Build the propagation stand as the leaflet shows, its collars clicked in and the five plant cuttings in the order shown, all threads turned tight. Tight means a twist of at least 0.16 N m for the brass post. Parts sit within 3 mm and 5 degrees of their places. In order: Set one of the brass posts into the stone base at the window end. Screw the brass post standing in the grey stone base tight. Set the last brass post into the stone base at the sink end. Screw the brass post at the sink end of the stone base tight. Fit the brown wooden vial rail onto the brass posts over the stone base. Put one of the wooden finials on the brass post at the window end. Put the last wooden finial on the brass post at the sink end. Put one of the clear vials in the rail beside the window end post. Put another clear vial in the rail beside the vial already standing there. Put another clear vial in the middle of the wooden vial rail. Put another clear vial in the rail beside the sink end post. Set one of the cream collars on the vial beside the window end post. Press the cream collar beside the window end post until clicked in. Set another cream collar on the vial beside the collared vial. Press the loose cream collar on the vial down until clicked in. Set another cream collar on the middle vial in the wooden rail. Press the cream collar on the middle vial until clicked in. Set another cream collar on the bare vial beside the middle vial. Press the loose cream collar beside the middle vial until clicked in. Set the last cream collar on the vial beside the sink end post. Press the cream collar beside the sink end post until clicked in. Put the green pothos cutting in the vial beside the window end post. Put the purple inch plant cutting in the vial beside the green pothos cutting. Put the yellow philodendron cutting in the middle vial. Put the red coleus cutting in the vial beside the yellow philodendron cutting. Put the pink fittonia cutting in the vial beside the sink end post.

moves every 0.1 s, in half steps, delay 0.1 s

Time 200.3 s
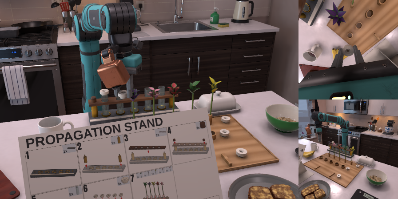C525 R477591464501600499594499466031

R459478688501504501500
R465530688501504499500
R469572683501504499500
R477604663501504499500
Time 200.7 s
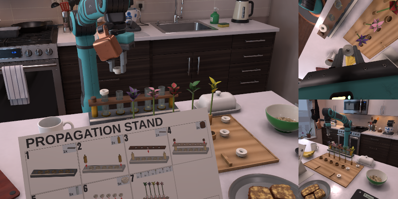C525 R470585493500600500593500463031

R485614635
R492596589
R496568551500502500500
R498536523
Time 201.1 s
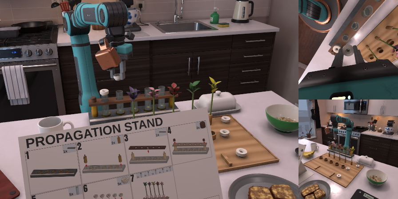C525 R468602516500600500592500462031

hold
hold
hold
hold
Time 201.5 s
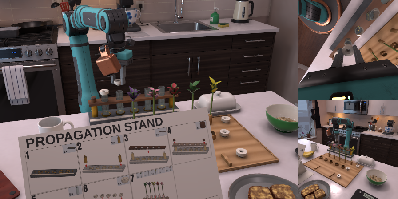C525 R468607519500600500592500461031

hold
hold
R500498503
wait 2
R502504504508500497500
R503510506517500494500
R503520506527498489500
R502526504532498486500
R500528503532500486500
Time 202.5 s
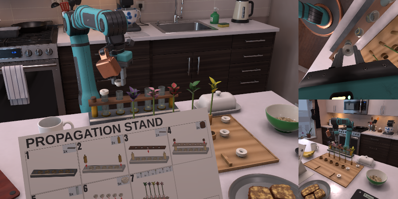C525 R468608519503600507592500461031

R499526501527500489500
R500520503518500492500
R500516503508500497500
R497512500
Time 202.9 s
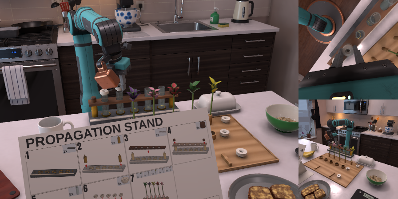C525 R468613519510597522592500461031

R497508497
R496504496496500502500
R497500494492500503500
R497498497482500508500
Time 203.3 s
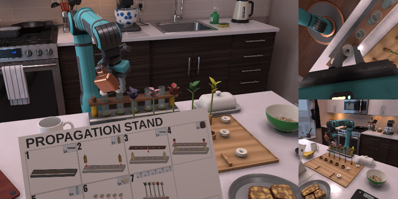C525 R468614519510597523592500461031

R497498500471500511500
R500500503465500514500
R500500506465500514500
R502502507473500511500
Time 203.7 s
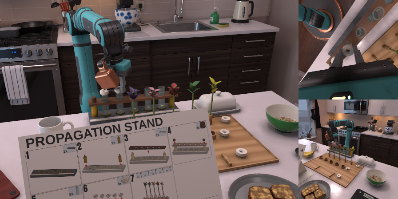C525 R467615518505599511592500461031

R502504507
hold
R502502504
hold
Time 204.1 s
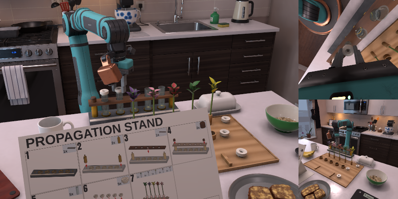C525 R468615519500600500592500461031

hold
hold
R499498501500500500511
hold
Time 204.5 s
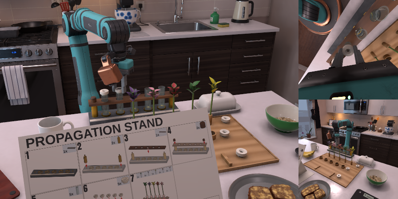C525 R468616519500600500592500461031

hold
R500498503
R500496503
R500482503
R500470503
R500466503
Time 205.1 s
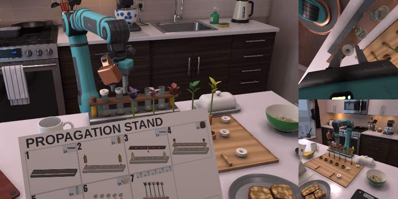C525 R468615519500600500592500461042

R500474503500500500494
hold
R500492503500500500494
hold
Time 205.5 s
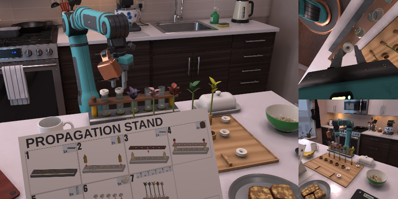C525 R468611519500600500592500461036

R500498503500500500494
hold
R500500503500500500494
hold
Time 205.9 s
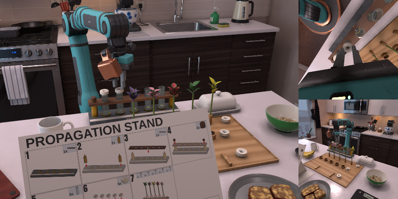C525 R468611519500600500592500461024

R500500503500500500497
R500504503
R497510503
R499516501
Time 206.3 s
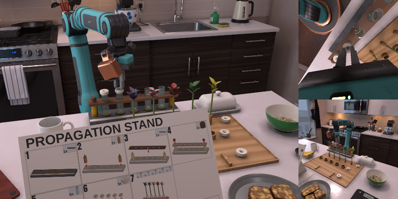C525 R468611519500600500592500461015

R499518501
R500520503
R500522503
R500526503
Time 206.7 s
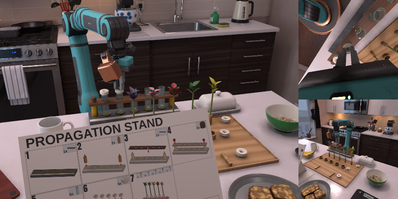C525 R468613519500600500592500461015

R500526500
hold
hold
R501516501
R503500500
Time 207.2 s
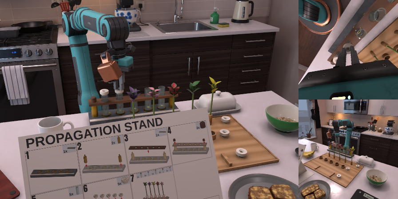C525 R468613520500600499592500461015

R508464497
R520422488500500500531
R547380471
R579366449
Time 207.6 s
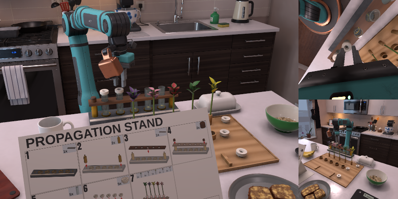C525 R470607518500600500592500461034

R614384426
R638412410
R653450403
R657478399501502499500
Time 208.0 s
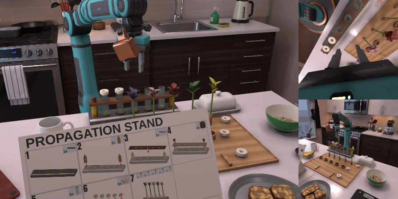C525 R487589507500600499592500461046

R659498400
R659506400
R659508400
R657510399
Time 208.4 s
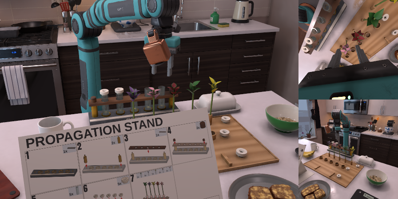C525 R512588490500600500592500460046

R657518399
R656534397
R657568399
R656604400500502500500
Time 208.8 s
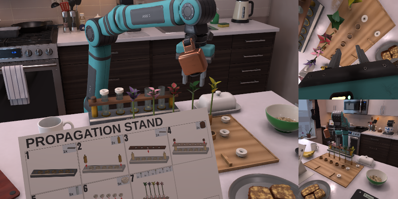C525 R537592474500600500592500460046

R653632400
R648648403
R627650416
R600642435
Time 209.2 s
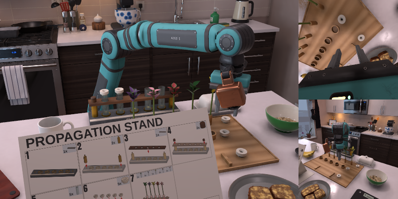C525 R561612457499600501591501460046

R563608460
R532572481
R511534494
R501514499
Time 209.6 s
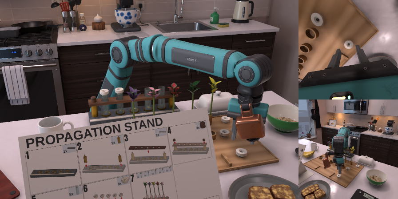C525 R572630450499600501591501460046

hold
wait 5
R496496502
hold
hold
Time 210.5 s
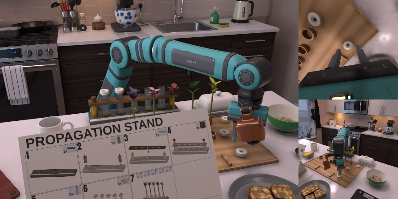C525 R572631450500600500591501460046

R496498502499500499500
R496504502
R496518502
R496534502
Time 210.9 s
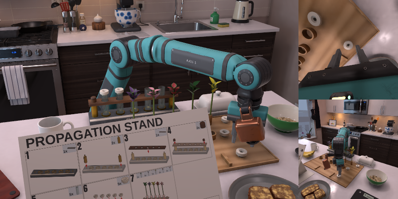C525 R572631450500600500591500460046

R499544501
R499548501
R499536501
R497524503
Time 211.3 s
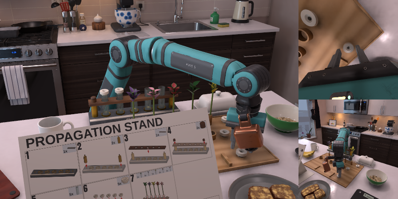C525 R571638450500600500591500460046

hold
R497502503500500500494
hold
R499498501500500500494
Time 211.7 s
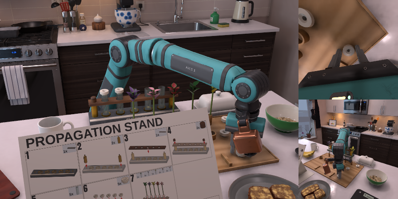C525 R571641450500600500591500460040

hold
R499496501500500500494
hold
hold
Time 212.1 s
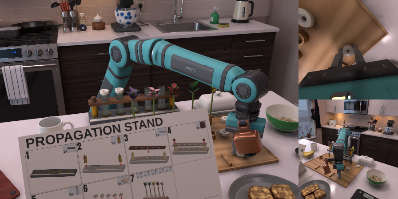C525 R571641450500600500591500460033

hold
R496486502499500499494
R494470503
R483434512499502499500
R467398526500506500500
R433366553500510500500
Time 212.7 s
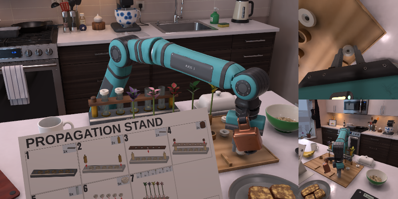C525 R571638450500600500591500459032

R403350579500514500500
R375344599500516500500
R361340611500518500500
R354340615501520501500
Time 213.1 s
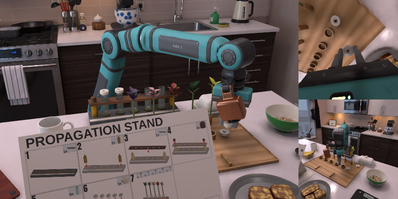C525 R559616461501600499589499453032

R353344617501520501500
R352362618501520501500
R352388618501520501500
R352426618501520501500
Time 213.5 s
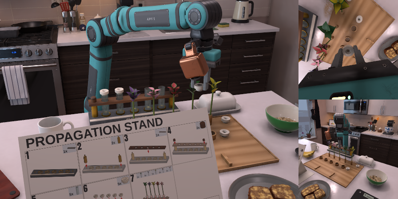C525 R536592479501600499583499444032

R352456618501520501500
R352484618501520501500
R352506618501520501500
R353544617500518500500
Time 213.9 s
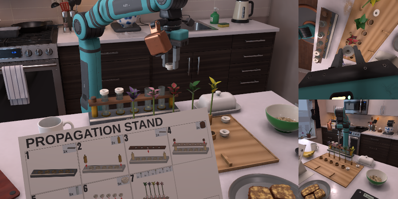C525 R513583498501600500576499435032

R357578615500518500500
R374606601500516500500
R396616583500514503500
R432596554500510503500
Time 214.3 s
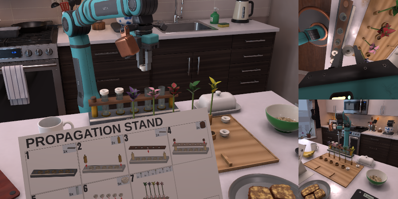C525 R490592516501600500569499428032

R463568531
R483534515
hold
hold
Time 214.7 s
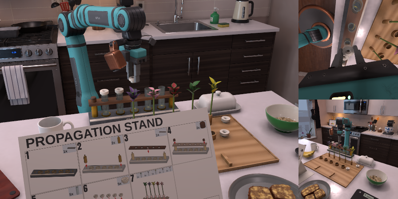C525 R482606523500600500566500425032

hold
R500498503
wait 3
R501498501
hold
hold
R502506504505500491500
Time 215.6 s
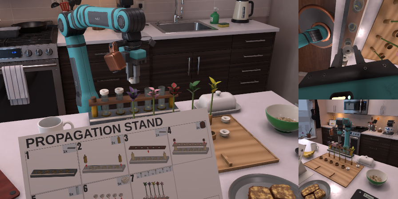C525 R482606523500600500566500425032

R502512504511500486500
R502522504519500477500
R500526503522500474500
R500528503522500474500
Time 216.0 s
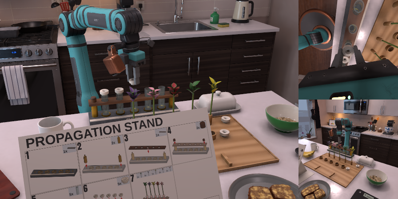C525 R482608523506600505566500425032

R500526503518500478500
R500520503511500486500
R500518503507500493500
R497512500
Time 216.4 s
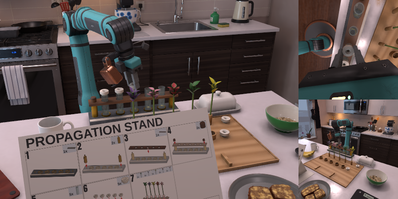C525 R482613523519597515566499425032

R496506499500500500500
R493502496497500503500
R493500496493500507500
R496498499486500514500
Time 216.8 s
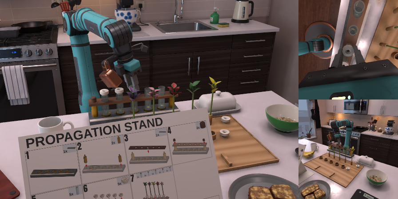C525 R482614523519597516566500425032

R499498501478500523500
R502500504474500528500
R503502506474500528500
R503504506482500519500
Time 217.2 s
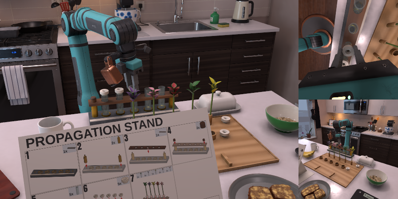C525 R481614522509599507566499425032

R503504506
R502504504
hold
hold
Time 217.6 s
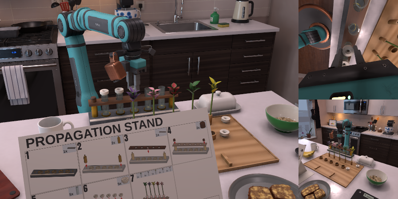C525 R482615523501600499566499425032

hold
R500498503500500500510
hold
hold
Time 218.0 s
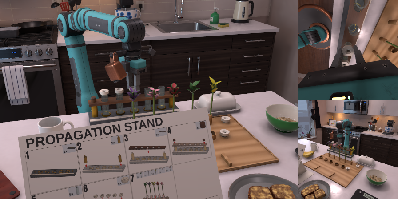C525 R482616523501600499566499425042

hold
R499496501
R499482501
R499470501
R500468503
R500474503500500500494
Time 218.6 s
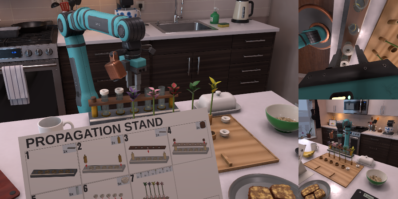C525 R482614523501600500566499425042

hold
R500492500500500500494
hold
R499498501500500500494
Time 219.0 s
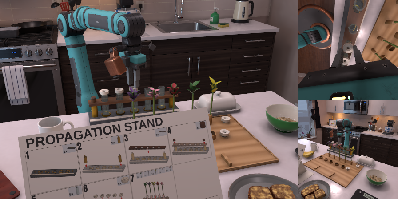C525 R482611523501600500566499425031

R500498503
R500498503500500500494
R500498503
R499500501500500500496
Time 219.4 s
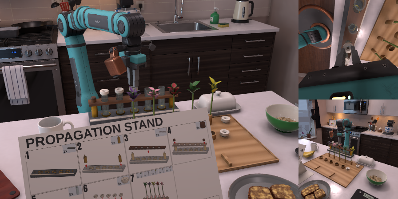C525 R482611523501600500566499425019

R499504501
R499512501
R500516503
R500520503
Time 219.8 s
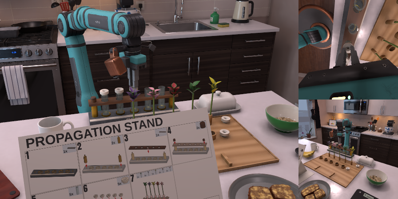C525 R482611523501600500566499425015

R500520503
R499522501
R499526501
R500526503
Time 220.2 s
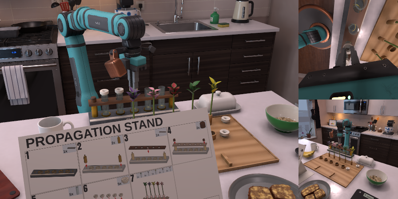C525 R482613523501600499566499425015

R501526501
hold
hold
R500516500
R501500499
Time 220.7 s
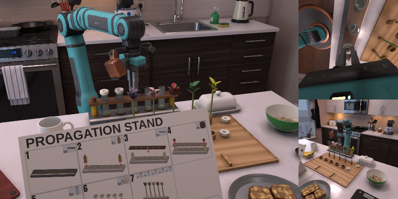C525 R482613523501600499566499425015

R507462496
R518420490503498500531
R546374472503496497500
R578356450504492496500
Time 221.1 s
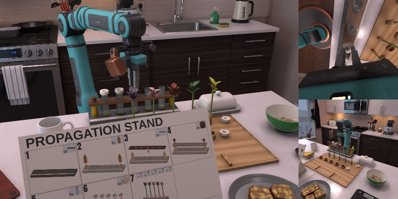C525 R483609522501600500566500425030

R613366425506490494500
R635388408507488493500
R648424400508488491500
R653452397508488491500
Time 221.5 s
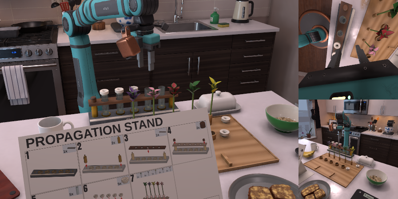C525 R497588512503600502569500428046

R655472399508488491500
R655484399508488491500
R656502400508486491500
R659526403508486491500
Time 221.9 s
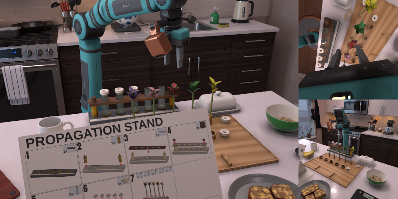C525 R522582496507599507574500433046

R659562411510486493500
R655594421510488493500
R634618440507490493500
R608630462506494494500
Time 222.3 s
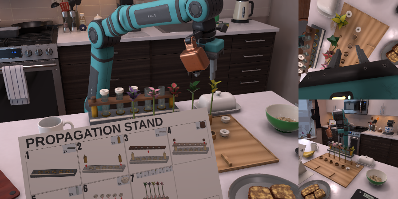C525 R547589480509599513579501439046

R570636490503496494500
R543640507
R523638519
R515630522
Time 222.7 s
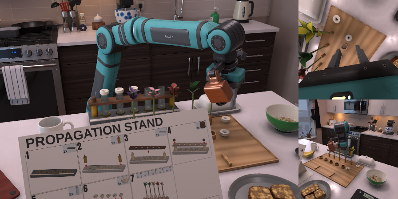C525 R561611476511598516581500441046

R510602518
R506568514
R502534507
hold
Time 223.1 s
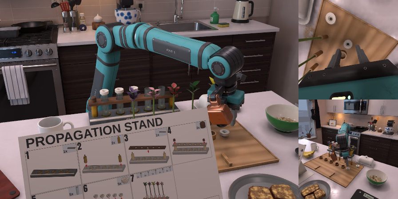C525 R564629479512598516581500441046

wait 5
R497496500
hold
hold
R496498502
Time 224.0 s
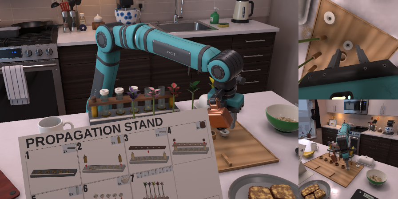C525 R564631479512598516581499441046

R497504503501500501500
R497518506
R500534508
R502544510
R504546510
